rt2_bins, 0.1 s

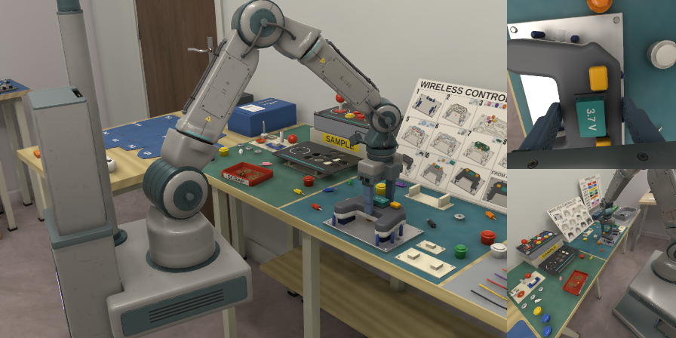R 538 -75 60, 0 0 -100, 97 23 0, 67. Base. Camera -228 -1049 649, 38 85 -37, 90 -43 -5

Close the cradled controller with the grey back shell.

0 128 128 128 128 128 128 66 128 128 128
